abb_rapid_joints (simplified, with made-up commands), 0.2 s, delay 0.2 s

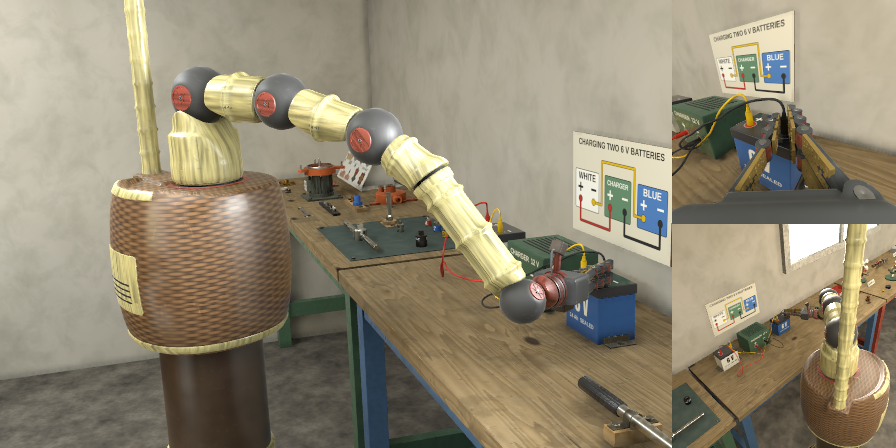R joints 66 94 3 44 99 80 38, 599 -628 152, 98 18 -4, 18 -98 1, 11. Torso joints 429. Base. Camera -697 -1695 643, 52 83 -22, 84 -54 -6
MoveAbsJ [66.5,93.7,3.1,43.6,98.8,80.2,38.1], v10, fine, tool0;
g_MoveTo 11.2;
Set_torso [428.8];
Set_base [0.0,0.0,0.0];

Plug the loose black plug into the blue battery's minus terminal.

MoveAbsJ [66.5,94.1,3.2,43.3,97.9,78.7,38.1], v50, fine, tool0;
g_MoveTo 0.3;
